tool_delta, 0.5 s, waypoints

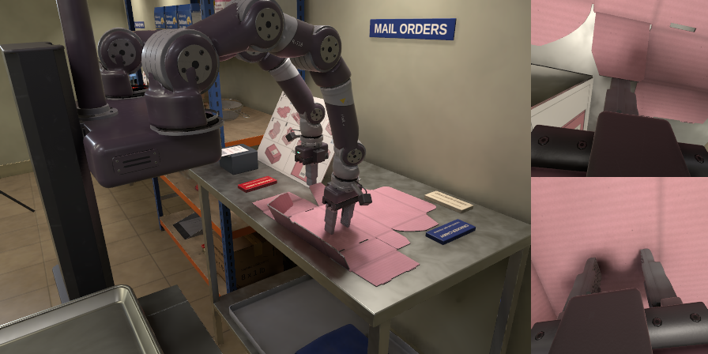R 173 544 990, -9 99 12, 81 0 59, 50. L 125 504 1204, 0 100 1, -84 0 -54, 0. Base. Camera 560, -2 37 93, 100 4 0

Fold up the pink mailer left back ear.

R500499509500503500500 L556499478500500500500 B499500500
